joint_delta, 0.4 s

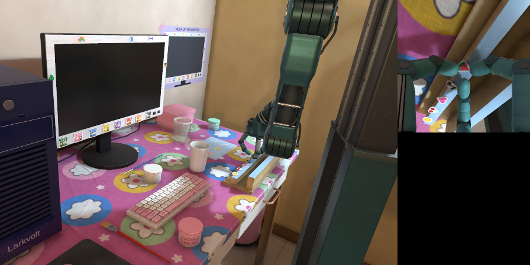R joints 93 2 105 38 -93 113, 129 -331 46, 0 0 -100, -94 34 0, 19, tips 0 -18 137, 15 9 137, -15 9 137. Torso joints 688. Base. Camera 188 798 548, 14 -92 -36, -98 -19 11

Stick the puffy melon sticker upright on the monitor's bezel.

R499497479499520484501t500499500i500500500m500501500 B500500500
